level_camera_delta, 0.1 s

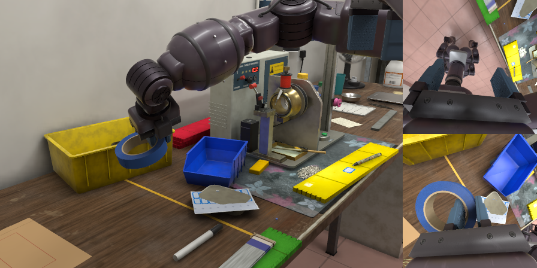R -98 291 799, -1 83 56, 85 -29 44, 23. L 248 64 548, 0 100 0, -6 0 100, 94. Camera 468, 0 34 94, 100 0 0

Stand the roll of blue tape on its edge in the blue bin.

R517492525509487489477 L500500500
